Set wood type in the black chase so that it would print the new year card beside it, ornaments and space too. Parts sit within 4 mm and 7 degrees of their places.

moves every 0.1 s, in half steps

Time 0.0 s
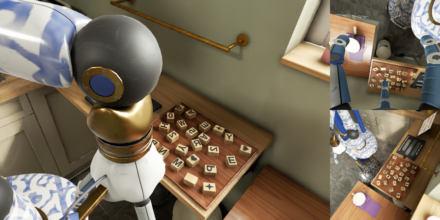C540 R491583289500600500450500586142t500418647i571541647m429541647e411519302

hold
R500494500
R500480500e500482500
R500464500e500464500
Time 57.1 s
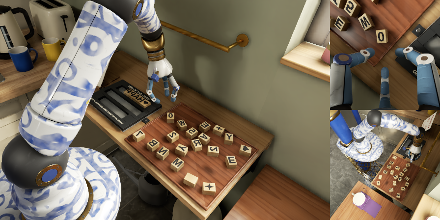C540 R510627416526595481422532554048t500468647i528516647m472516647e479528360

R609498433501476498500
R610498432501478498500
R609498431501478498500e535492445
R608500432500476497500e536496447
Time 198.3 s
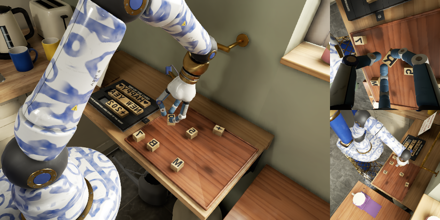C540 R507626394469595498595531502025t500483644i521509646m480508646e483521344

R406498577500534497500
R406498577501534498500
R406500577503534500500
R406500577503534500500
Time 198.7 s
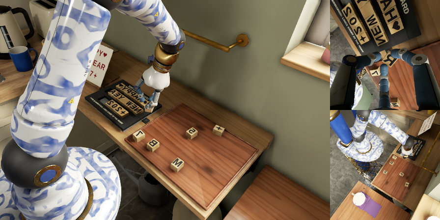C540 R488626410471596506593529479025t500483644i521509646m480508646e474519349

R406498577502532501500e470500522
R409498577502532501500e473502524
R409500577503534503500
R407500578503534503500
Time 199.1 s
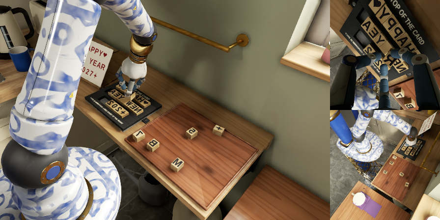C540 R468626427473595513586530458025t500483644i521509646m480508646e467519354

R407504578502534504500
R410508575502534504500
R419514568503530505500
R431516557505524504500
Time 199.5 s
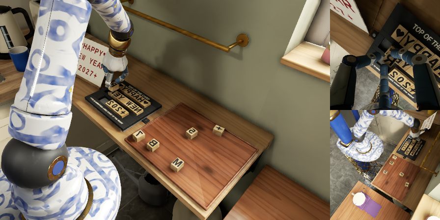C540 R450628442474594520574533441025t500483644i521509646m480508646e460522362

R457516537503516503500
R480512520502510501500
R495506506
R499502502
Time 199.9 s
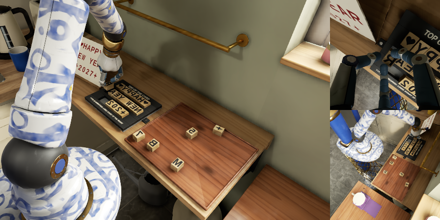C540 R446630446475594522569534437025t500483644i521509646m480508646e457524366

hold
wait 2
R500502500
R500506500
R500508500
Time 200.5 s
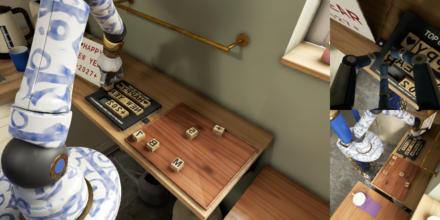C540 R446631446474594523570534437025t500483644i521509646m480508646e457524367

R501510498
R501510498
R500510500
R500510500
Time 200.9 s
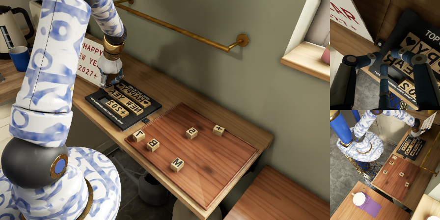C540 R446632446474594523570534437025t500483644i521509646m480508646e458525367

R498510499
R500508500
R500508500
R500510500m507499498
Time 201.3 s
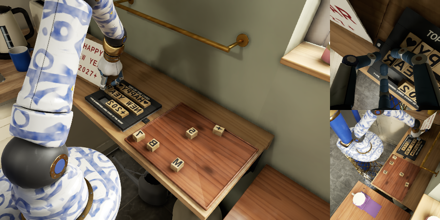C540 R446635446474594523570534437025t500483644i522509646m481508646e458526368

R500510500
R500510500
R500508500
R500506500
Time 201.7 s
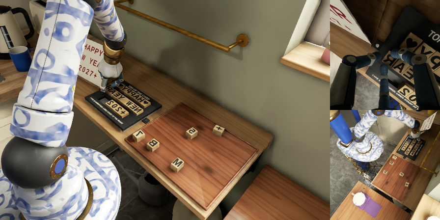C540 R446637446474594523570534437025t500483644i521509646m480508646e458527369

hold
hold
R500500500
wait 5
Rt500499500i494500498m507500497
R500498500t500495501i498502499m502502499
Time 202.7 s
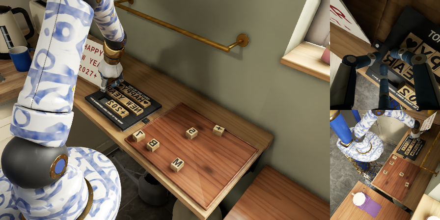C540 R446637446474594523570534437025t500483644i521508646m480508646e458527369

R500496500t500490502i503505500m497505500
R500494500t500489502i504506501m495506501
R500490500i505505501m494505501
R500484500t500497500i502502500m497502500
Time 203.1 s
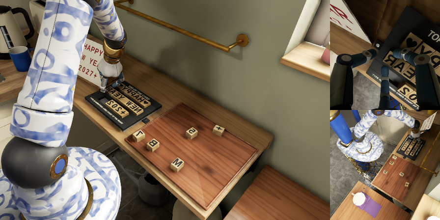C540 R446636446474594523570534437038t500472646i524513646m477513647e458526369

R501476498t500496500i504502500m496502500
R502470494t500497500
R513470476i502501500
R527472457500502500500
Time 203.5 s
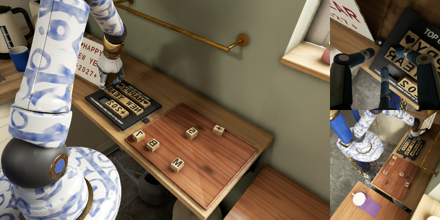C540 R447630444474594523570534437048t500468647i528516647m473516647e458523365

R546478429501504498500
R560488407500506500500
R568496392498506499500
R572500388498506499500
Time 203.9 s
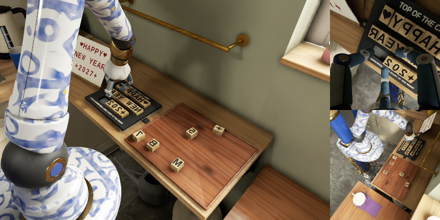C540 R458627427476594525567535434048t500468647i527516646m472516647e460515352

R570500386498506499500
R570500386497506500500
R570504386497506500500
R569510388497508500500
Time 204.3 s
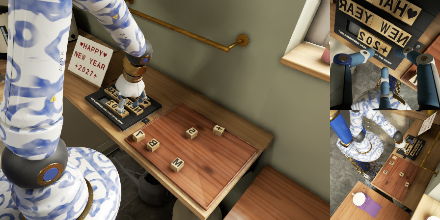C540 R473628403477594526564535431048t500468647i527516646m472516647e460510338

R564516399
R554520414498504499500
R536518444
R518512470497502500500
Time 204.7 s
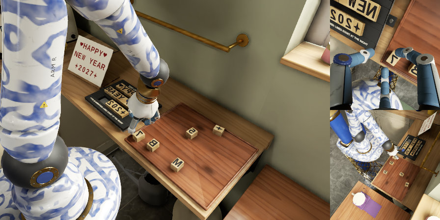C540 R484631386478594527562535429048t500468647i527516646m472516647e462509332

R506508490
R503504497
R501500498500500500500
hold
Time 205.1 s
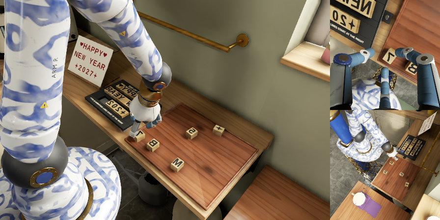C540 R485632384478594526561534429048t500468647i527516646m472516647e463510332

hold
R496500502
R493502502
R490504502500498500500
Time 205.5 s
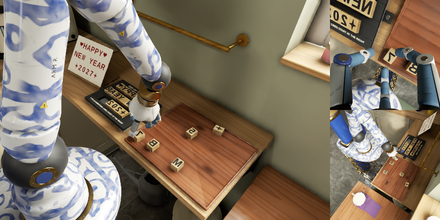C540 R484632385478594526561534429048t500468647i527516646m472516647e463509332

R490508502
R493512502
R497516500
R500516500
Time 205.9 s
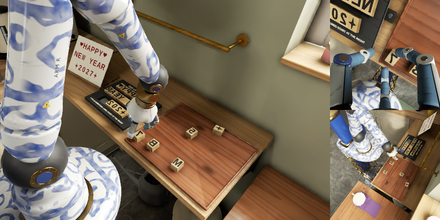C540 R482635385478594526562534429048t500468647i527516646m472516647e464510334

R500516500
R500510500
R500504500t500503500i498499500m503499500
R501500498t500508500i493496500m508496500
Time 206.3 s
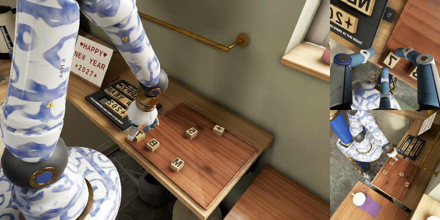C540 R482637385478594526562534429048t500468647i527516646m472516647e466511335

R501500498t500507500i495497500m506497500
R501500498t500504499i494497498m506497498
R501500498t500502500i499499500m502499500
R503500497t500504500i497498500m504498500
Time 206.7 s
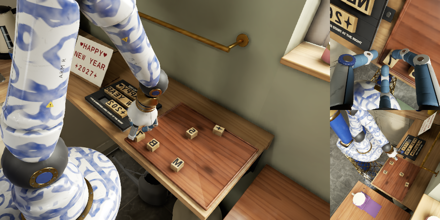C540 R483637385478594526562534429033t500475646i521512646m479512646e466511335

hold
R501496498t500504500i496499500m503498500
R500492500t500501500i498500500m503499499
R500482500t500503498i493498497m507497497
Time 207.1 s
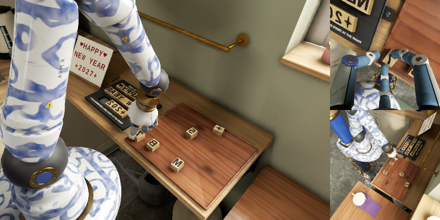C540 R483636384478594526562534429028t500480646i521511647m480511647e465511334

R500472500t500503498i493497497
R500468500
R500468500m508498497
R500480500
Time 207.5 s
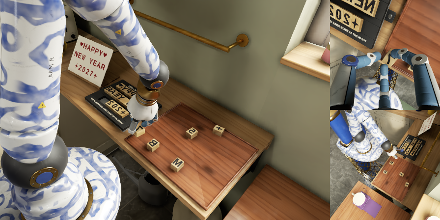C540 R483630384478594526562534429026t500482644i521510646m480509647e461509331

hold
hold
hold
hold
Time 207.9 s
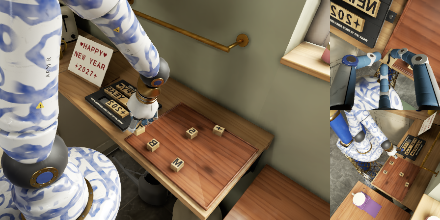C540 R483629384478594526562534429026t500483644i521509646m480509646e460509330

R495496506
R488492516500498500500
R471486536500496500500
R454484555500496500500
